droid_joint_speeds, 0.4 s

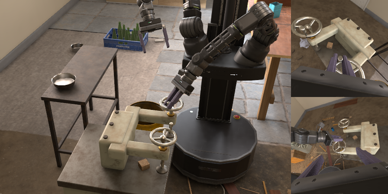R joints 19 -41 -29 137 12 58 107, 290 -353 976, 60 36 -72, 34 -92 -17, 110. L joints -28 56 17 103 72 -18 84, 486 -254 772, 41 -50 -76, -77 -64 0, 18. Torso joints 456. Camera 1835 -94 1746, -81 -16 -56, -20 98 0

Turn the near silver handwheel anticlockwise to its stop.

[0.00, 0.00, 0.00, 0.00, 0.00, 0.00, 0.00, 0.00, 0.07, -0.06, 0.02, 0.09, -0.12, 0.00, 0.08, 0.86, 0.000]
